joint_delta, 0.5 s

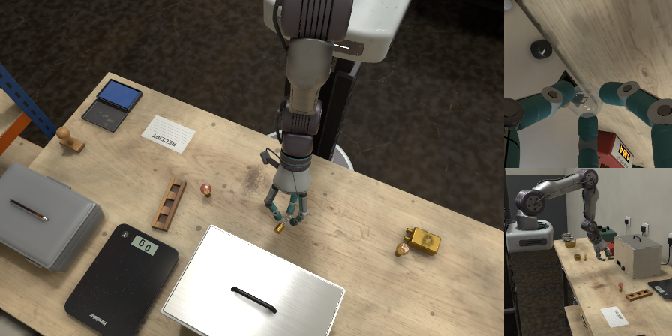R joints -17 65 120 -35 -106, 453 121 104, 48 15 -86, -51 85 -14, 22, tips 0 -18 123, 14 8 122, -15 9 123. Torso joints 884. Camera 731 205 875, -40 -23 -89, -45 89 -3

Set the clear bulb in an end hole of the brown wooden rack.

R579522526378844485t500502499i498499499m501499500
